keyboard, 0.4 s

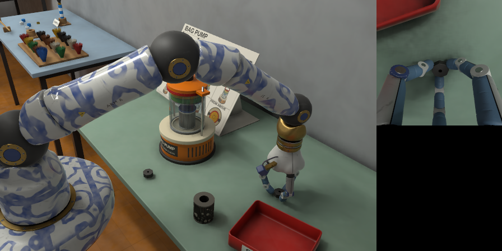R 249 646 699, 1 100 -1, -11 1 99, 26, tips 0 -20 147, 20 11 147, -18 11 147. Base. Camera 665, 0 53 85, 100 0 0

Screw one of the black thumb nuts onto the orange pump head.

> a1 r16 w1 q1 x18 thumb 0 11 -4 index -13 -8 -7 middle 14 -8 -8
